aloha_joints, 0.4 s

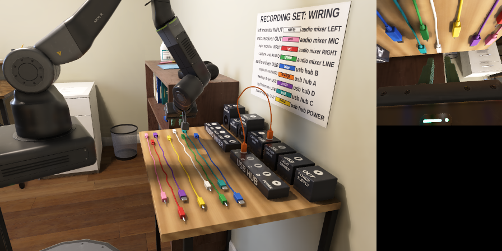R joints 17 56 92 63 53 42, 511 -2 821, 22 67 -71, -95 31 1, 20. Torso joints 478. Base. Camera 19 -835 1153, 52 79 -34, 84 -55 0
[0.291, 0.972, 1.607, 1.094, 0.917, 0.742, 0.18, 0.478, 0.000, 0.000, 0.000]

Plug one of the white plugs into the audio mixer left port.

[0.243, 1.032, 1.587, 1.155, 0.877, 0.709, 0.18, 0.478, 0.000, 0.000, 0.000]
